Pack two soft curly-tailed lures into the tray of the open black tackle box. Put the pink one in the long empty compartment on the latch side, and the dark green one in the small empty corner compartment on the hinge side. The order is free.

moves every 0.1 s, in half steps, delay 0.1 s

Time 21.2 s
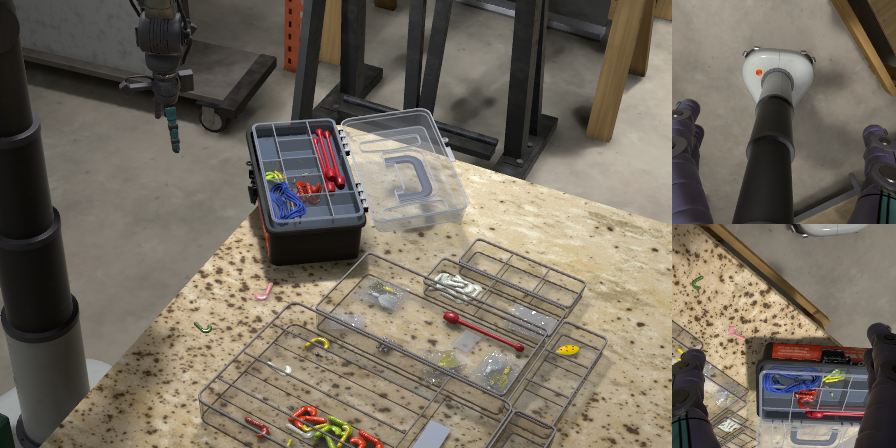C538 R447746622500600500468500595083t500450596i508549597m492549597e441648627 L436761686500600500532500405083t500550596i508451597m492451597e417685727

hold
R500502500 L500502500
R500512500e500512500 L500512500e500512500
R500524500e500524500 L500524500e500524500
R498534500e500534500 L498534500e500534500
R498542500e502544508 L500542500e500542500
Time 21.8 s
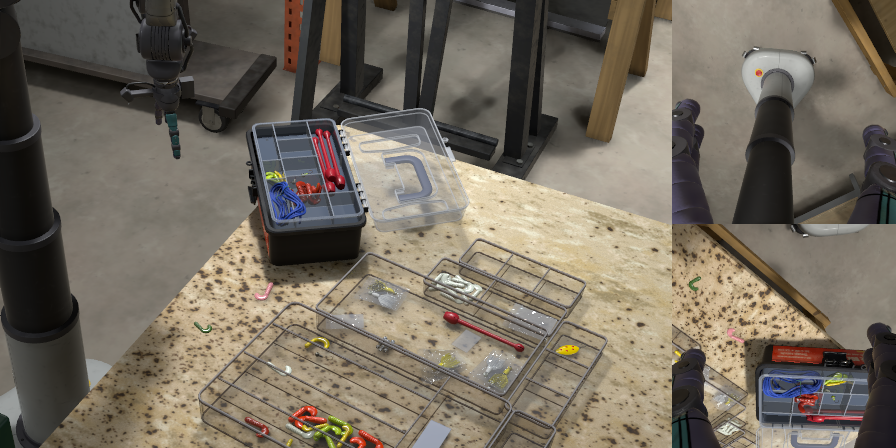C538 R447751622500600500468500595083t500450596i508549597m492549597e441653627 L436766686500600500532500405083t500550596i508451597m492451597e417690727

R498552500e505556523 L500552498e500550498
R498548500e503550514 L500548500e500548498
R500542500e500542500 L498540500e500542500
R500542500e500544502 L498542500e500542500
R498544498e501544506 L500544500e500544500
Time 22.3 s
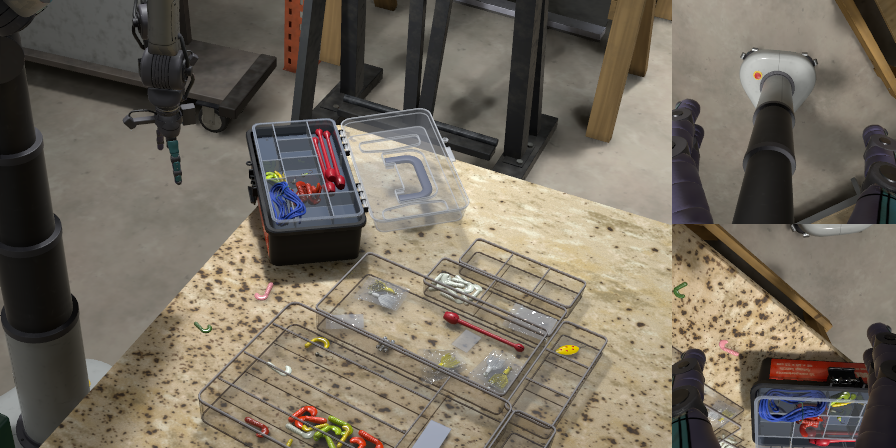C538 R447764622500600500468500595083t500450596i508549597m492549597e442666630 L436779686500600500532500405083t500550596i508451597m492451597e417702726

R498540500e499540496 L500540500e500540500
R500538500e499538494 L500538500e500540500
R500540500e500540502 L500540498e500540500
R500540500e501542506 L500540500e500542500
R500536500e500538498 L500538500e500538500
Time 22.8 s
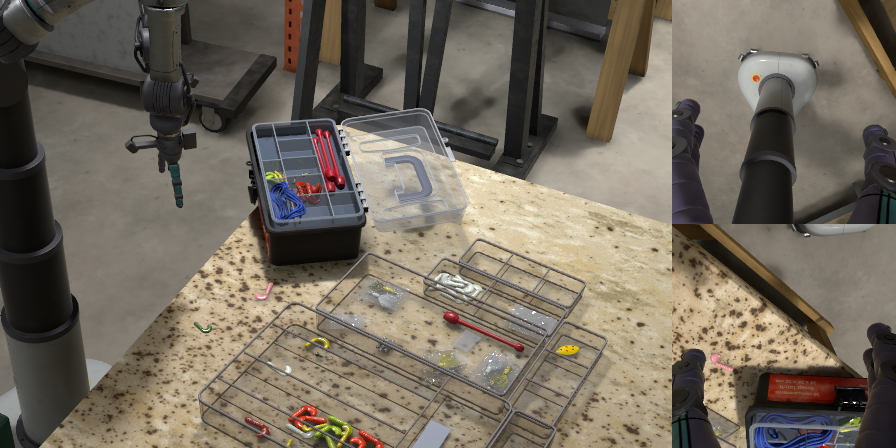C538 R447775622500600500468500595083t500450596i508549597m492549597e442677630 L436790686500600500532500405083t500550596i508451597m492451597e417713726

R500536500e499536496 L500536500e500536500
R498540500e500540502 L498538500e500538500
R498540498e500540502 L498538500e500540502
R500538500e500538498 L500538500e500540500
R500536500e500538498 L500538500e500538500
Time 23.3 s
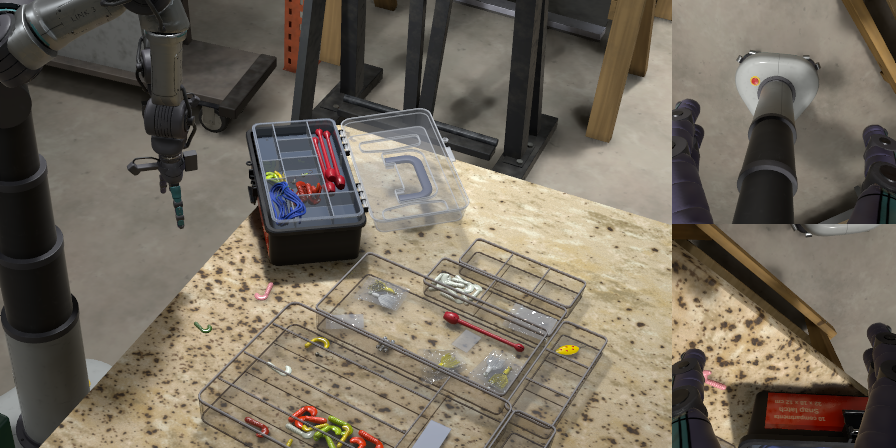C538 R447786622500600500468500595083t500450596i508549597m492549597e442688630 L436801686500600500532500405083t500550596i508451597m492451597e417724726

R500532500e498532490 L500534500e500534500
R498524500e492522479 L500524500e501528504
R498512500
hold
L498500500
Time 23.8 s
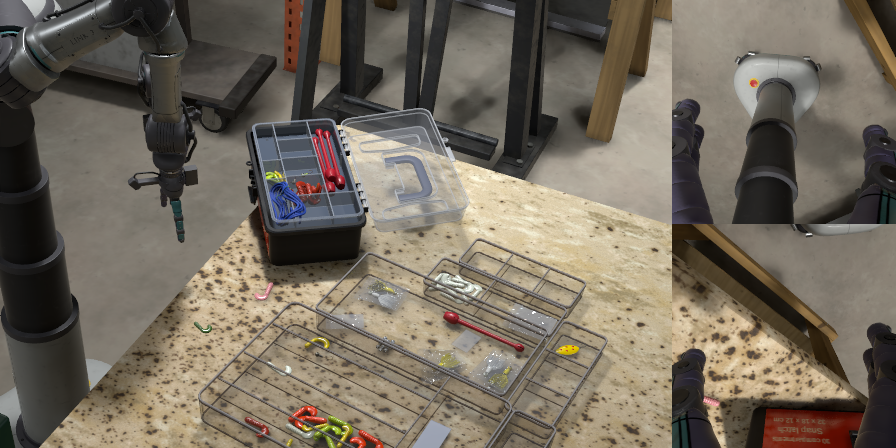C538 R447791622500600500468500595083t500450596i508549597m492549597e441693627 L436805686500600500532500405083t500550596i508451597m492451597e417729727

hold
hold
R502486491500496500500t500501500
R506472482500490500500t500504500i500496500m500496500 L500500500
R509470465500474500500t500507500i500493500m500493500
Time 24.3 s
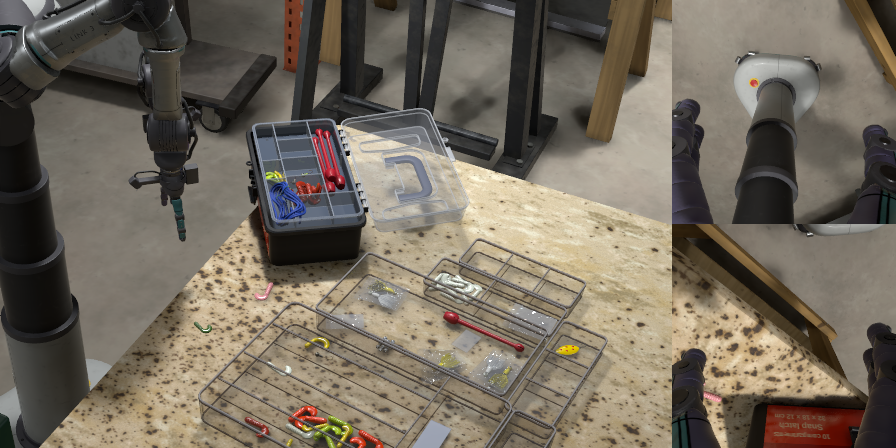C538 R448788620500600500465500594083t500452596i508548597m492548597e439691632 L436806686500600500532500405083t500550596i508451597m492451597e417730727

R514476448500456500500t500509500i500490500m500490500
R517486437500438500500t500510500i500490500m500490500
R519496435500428500500t500509500i500489500m500489500
R517504437500424500500t500507500i500489500m500489500e504508442
R516510441500422500500t500506500i500489500m500489500e504512440
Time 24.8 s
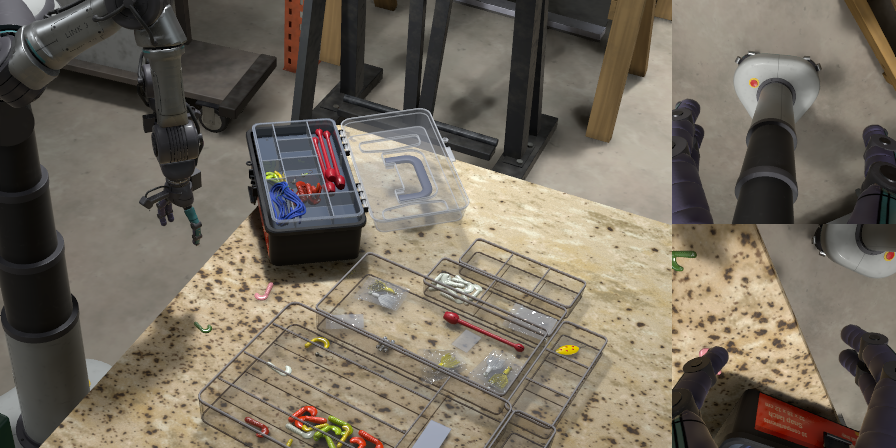C538 R453785605500600500419500559056t500465596i508532597m492532597e440691623 L436806686500600500532500405083t500550596i508451597m492451597e417730727

R517514443500420498500t500505500i500489500m500489500
R515520446498420498500t500506500i500489500m500489500
R516526450498420500500t500507500i500495500m500495500
R514532452500422500500t500508499i500495499m500495499e510540461
R513540454500422500500t500508499i500496499m500496499e512546469
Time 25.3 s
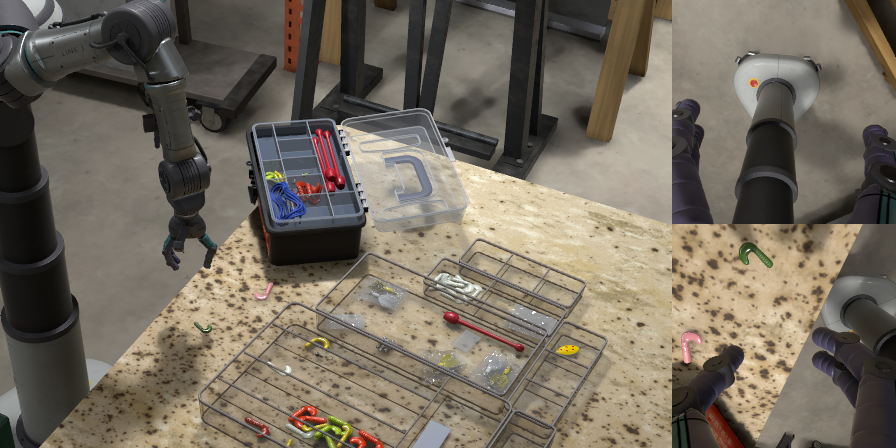C538 R457791590500600500401500488034t500475596i508520597m492520597e441698609 L436806686500600500532500405083t500550596i508451597m492451597e417730727

R513548456500424498500t500505500e512554471
R511552465500434498500t500505500i500498500m500498500e511558473
R507554474500448500500t500501500e508556478
R503548485500466500500t500507498i500495499m500495499e505546487
R501536494500482500500t500501500i500499500m500499500
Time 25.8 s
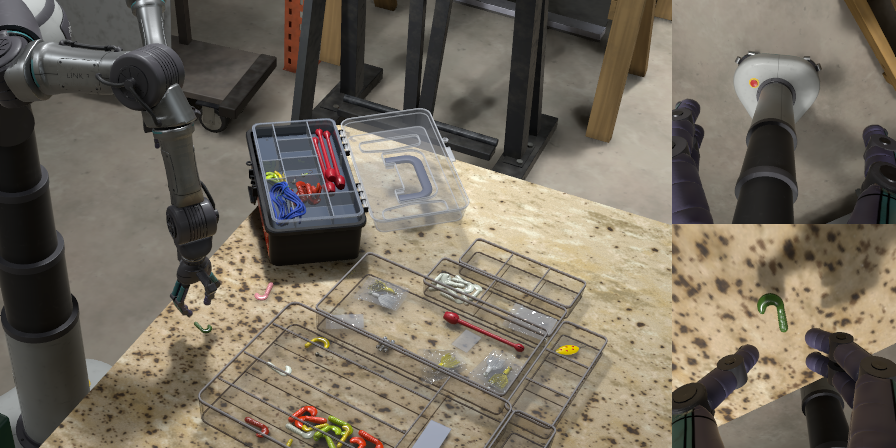C538 R460805582500600500421500438023t500482596i508516596m492516596e444713603 L436806686500600500532500405083t500550596i508451597m492451597e417730727

R502520498500492500500t500503500i500498500m500498500
Rt500500501i500502501m500502501
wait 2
R498500502
R501504504500506498500
R501508504500510498500
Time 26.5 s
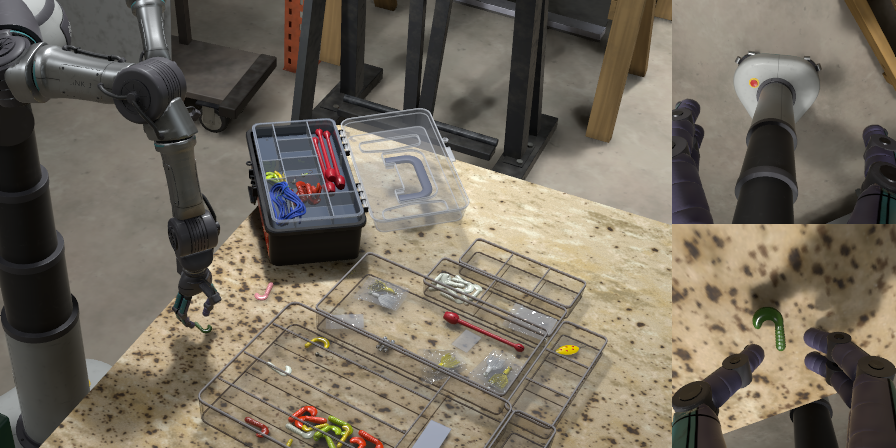C538 R460808582500600500423500436022t500483596i508516597m492516597e444716603 L436806686500600500532500405083t500550596i508451597m492451597e417730727

R501510504500512500500
R500510502500510500500
R500510502
R500512500
R500512500
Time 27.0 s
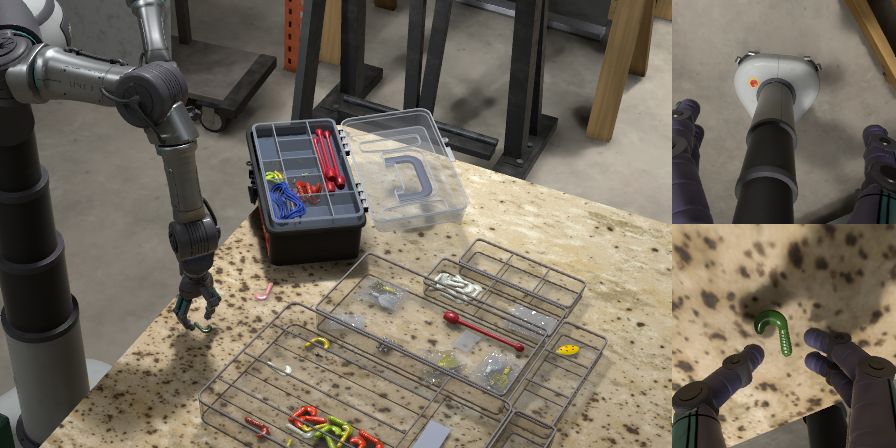C538 R460811582501600500418500442022t500483596i508516597m492516597e445719603 L436806686500600500532500405083t500550596i508451597m492451597e417730727

R500510500
R500510500
R500510500
R500500500
hold
